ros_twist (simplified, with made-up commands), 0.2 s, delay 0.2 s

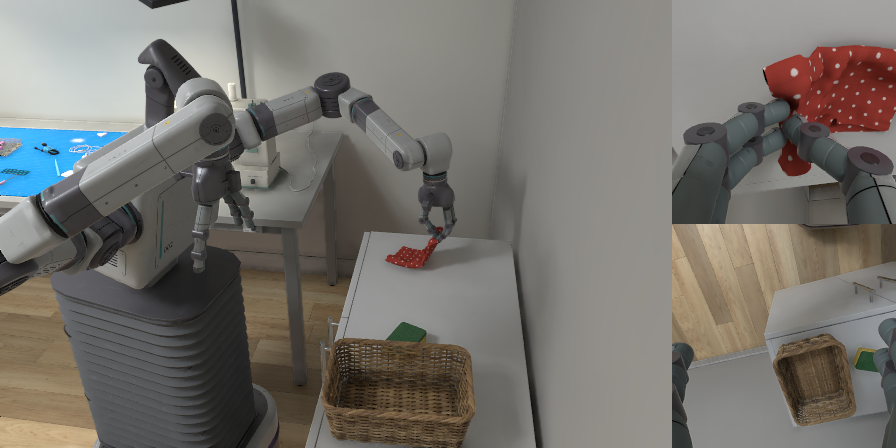R 434 -291 388, 0 0 -100, 0 100 0, 126, tips 0 -75 146, 12 74 147, -12 74 147. L 681 312 100, 11 -2 -99, -98 14 -11, 0, tips 0 8 146, 12 -4 147, -12 -5 147. Camera 947 -1030 926, -33 80 -51, 93 37 -3

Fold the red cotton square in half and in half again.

right_twist: {linear: {x: 0.000, y: 0.000, z: 0.000}, angular: {x: 0.00, y: 0.00, z: 0.00}}
right_gripper: {position: 0.126}
right_thumb: {thumb_x: 0.000, thumb_y: 0.000, thumb_z: 0.000}
right_index: {index_x: 0.000, index_y: 0.000, index_z: 0.000}
right_middle: {middle_x: 0.000, middle_y: 0.000, middle_z: 0.000}
left_twist: {linear: {x: -0.123, y: 0.015, z: -0.047}, angular: {x: -0.10, y: -0.63, z: 0.00}}
left_gripper: {position: 0.000}
left_thumb: {thumb_x: 0.000, thumb_y: 0.000, thumb_z: 0.000}
left_index: {index_x: 0.000, index_y: 0.000, index_z: 0.000}
left_middle: {middle_x: 0.000, middle_y: 0.000, middle_z: 0.000}
